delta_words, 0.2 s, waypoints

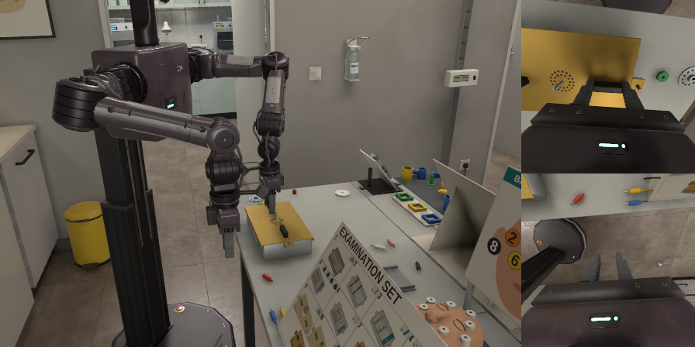R -92 547 867, 0 100 0, 22 0 -97, 28. L 14 637 1269, -1 100 1, -21 -2 98, 52. Base. Camera 709, -1 38 93, 100 3 0

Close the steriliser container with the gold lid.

R right 0 L left 3 up 3 near 5 tipaway 0 close 10 B500500500
